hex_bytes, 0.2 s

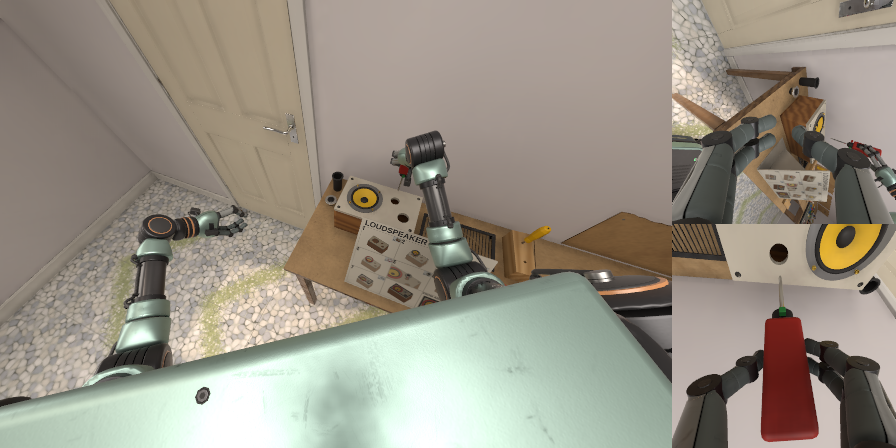R 241 535 558, 16 76 63, -97 1 24, 35, tips 0 -25 144, 12 27 147, -12 27 146. L -315 639 398, 58 61 54, 44 -79 43, 17, tips 0 17 145, 12 -16 147, -12 -17 147. Base. Camera 1670, 0 86 51, 100 0 0

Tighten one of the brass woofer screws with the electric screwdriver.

7E19EF88370E8156DBD6C8008008008008008008008008008027FD7FD800800800DEE800800800800800800800800800800800800
